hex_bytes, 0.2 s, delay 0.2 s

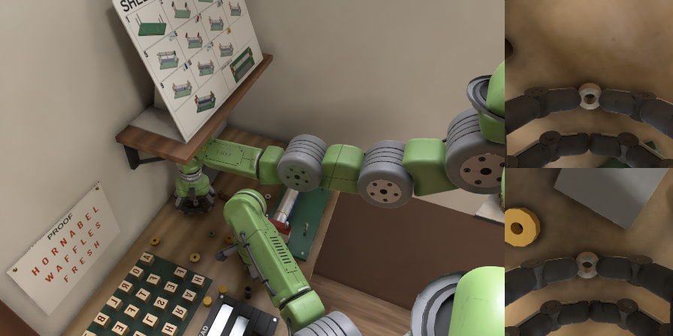R -154 847 668, 0 100 1, 99 0 12, 12, tips 18 -15 131, 18 13 131, -18 6 128, -18 -7 128. L 20 847 479, 9 99 5, -45 0 89, 12, tips 18 14 130, 18 -14 131, -18 -6 127, -18 7 127. Base. Camera 1678, 1 71 71, 100 -2 0

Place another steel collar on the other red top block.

7DC82F80282381A81DFFF800800800800800800800800800800800800800800800800800800FFF800800800800800800800800800800800800800800800
